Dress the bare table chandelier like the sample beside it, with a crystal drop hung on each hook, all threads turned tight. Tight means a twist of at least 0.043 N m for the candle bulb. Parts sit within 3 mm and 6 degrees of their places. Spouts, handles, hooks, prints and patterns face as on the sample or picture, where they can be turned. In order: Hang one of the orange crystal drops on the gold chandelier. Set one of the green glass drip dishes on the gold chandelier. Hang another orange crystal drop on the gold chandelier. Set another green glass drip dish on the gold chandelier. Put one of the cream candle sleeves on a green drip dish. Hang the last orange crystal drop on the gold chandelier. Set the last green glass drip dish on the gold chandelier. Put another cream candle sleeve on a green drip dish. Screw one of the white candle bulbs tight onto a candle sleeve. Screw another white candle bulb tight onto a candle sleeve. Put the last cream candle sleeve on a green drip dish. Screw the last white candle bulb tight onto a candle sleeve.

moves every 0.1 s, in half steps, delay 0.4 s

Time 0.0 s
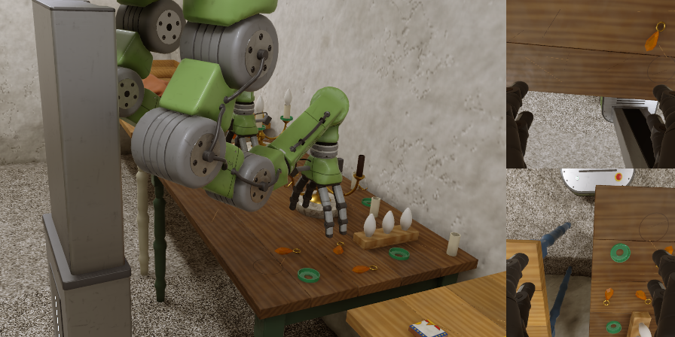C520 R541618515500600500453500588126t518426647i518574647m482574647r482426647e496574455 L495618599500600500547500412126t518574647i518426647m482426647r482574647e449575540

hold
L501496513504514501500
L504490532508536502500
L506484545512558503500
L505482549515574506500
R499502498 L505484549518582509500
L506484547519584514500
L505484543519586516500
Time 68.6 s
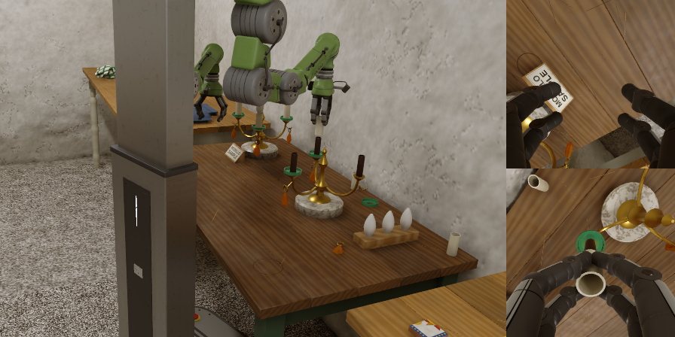C520 R561605683500600500467500406000t519495646i518508647m482507646r482493646e520566622 L459628765500600500402500520063t519540647i518461646m482460647r482540646e439582692

R501516498
R499520498
R499532498
R499546498
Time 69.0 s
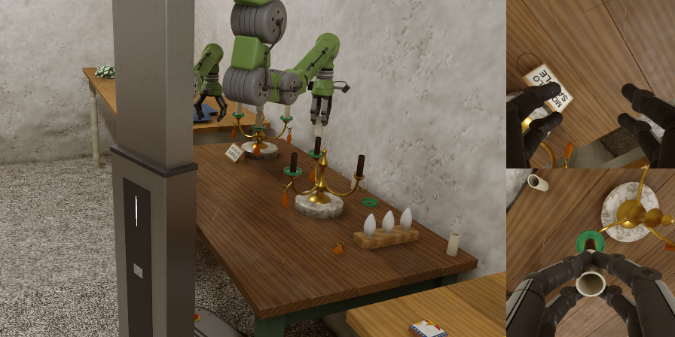C520 R561606683500600500467500406000t519495646i518508646m482507646r482493646e520567622 L459628765500600500402500520063t519540647i518461646m482460647r482540646e439582692

R498556499
R499562498
R499550498
R501530498i500490496r500509496
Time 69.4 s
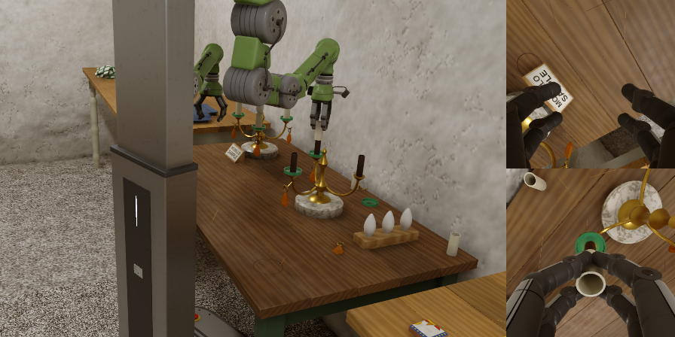C520 R561614683500600499467500406000t519495646i518508646m482507646r482493646e520571621 L459628765500600500402500520063t519540647i518461646m482460647r482540646e439582692

R499514498t499507496i500489495m500489495r500511495
hold
R499502498
Rt499508496i500488494m500488494r500512494
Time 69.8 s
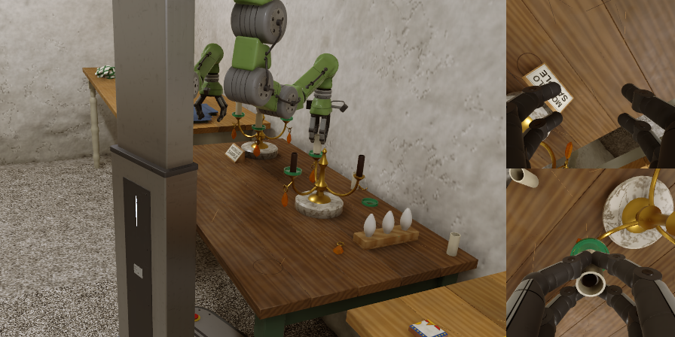C520 R561624683500600499467499406000t519495646i518508646m482507646r482493646e519577621 L459628765500600500402500520063t519540647i518461646m482460647r482540646e439582692

hold
Rt499498502i500498500m500498500r500502500
Rt499478507i500523507m500524507r500476507
Rt499448505i500541506m500541506r500459506
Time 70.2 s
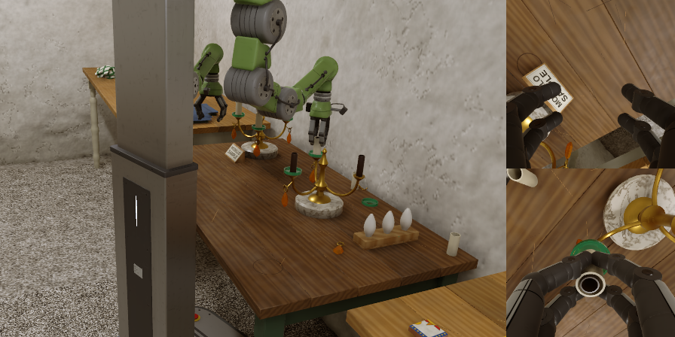C520 R561624683500600500467500406000t519495646i518507646m482507646r482493646e519577620 L459628765500600500402500520063t519540647i518461646m482460647r482540646e439582692

Rt499440500i500563499m500562499r500437499
Rt500458496i500548495
Rt500477494i500530494m500530494r500469494
hold
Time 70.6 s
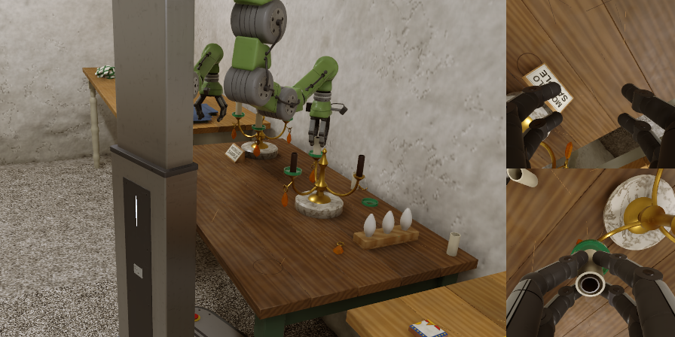C520 R560625683500600500467500406036t518473653i518525652m482525652r482475652e519577620 L459628765500600500402500520063t519540647i518461646m482460647r482540646e439582692

Rt500494498i500504498
hold
hold
R499492498t500506500i500498500m500498500r500503500
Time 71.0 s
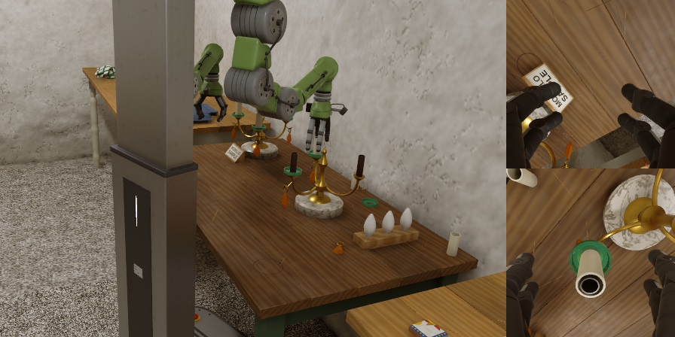C520 R561625683500600500467500406126t518428647i518573647m482573647r482426647e519577620 L459628765500600500402500520063t519540647i518461646m482460647r482540646e439582692

R499482498t500512500i500492500m500492500r500508500
R499472498t500512500i500488500m500489500r500511500
R503462497500502500500t500509499i500489499m500490499r500510499
R515446483500508500500t500506499i500489499m500490499r500510499
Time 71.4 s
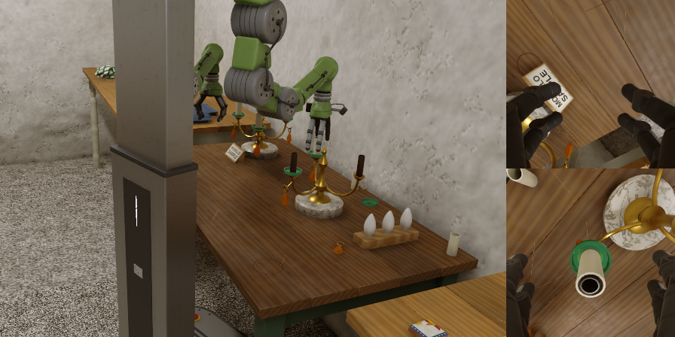C520 R561624683500600500467500406126t518427647i518573647m482573647r482427647e519577620 L459628765500600500402500520063t519540647i518461646m482460647r482540646e439582692

R530434467500514500500t500505500i500488500m500490500r500510500
R542438454499518502500t500505500i500487500m500489500r500511500
R550452447499520502500t500506500i500487498m500488500r500512500
R541468457500514500500t500507500i500488494m500489498r500511498
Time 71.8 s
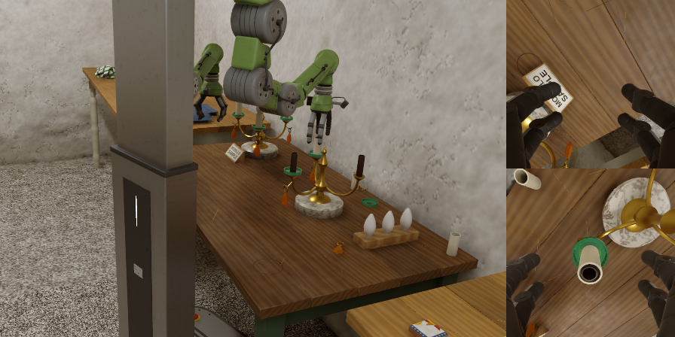C520 R562615682500600500464500407102t518441646i518559646m482560647r482440647e520573621 L459628765500600500402500520063t519540647i518461646m482460647r482540646e439582692

R526482472500508500500t500508500i500487487m500489492r500511492
R510492486t500508500i500487486m500488487r500512487
Rt500508496i500489490m500488486r500512486
Rt500509493i500491496m500489491r500511491
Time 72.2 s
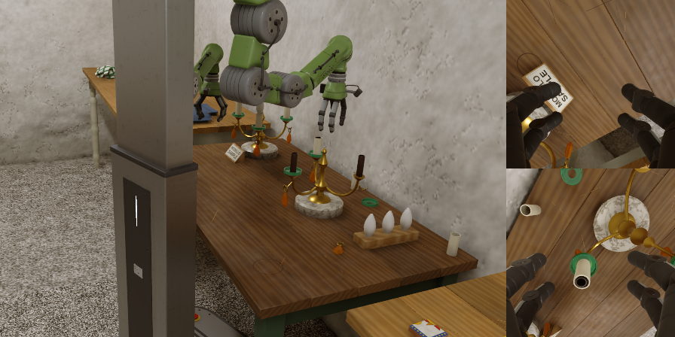C520 R571604672500600500453500412079t518448646i518543644m482546646r482454646e523566618 L459628765500600500402500520063t519540647i518461646m482460647r482540646e439582692

Rt500509489i500497499m500491496r500509496
Rt500512488i500497500m500497499r500503499
Rt500511491m500497500r500503500 B502506500
Rt500508495 B506516500
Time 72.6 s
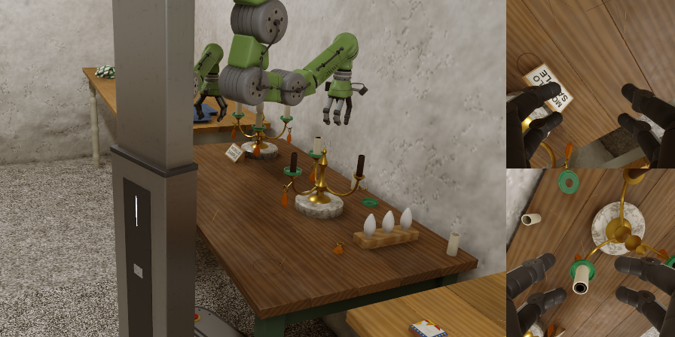C520 R573603671499600500451500413053t518459643i518528631m482531632r482469632e523565617 L459628765500600500402500520063t519540647i518461646m482460647r482540646e439582692

Rt500501502i500498499m500497499r500503499 B511529500
Rt500496504i500494498m500494498r500506498 B515539500
Rt500498499i500499500m500500499r500501500 B518548500
Rt500501497i500501501 B519552500
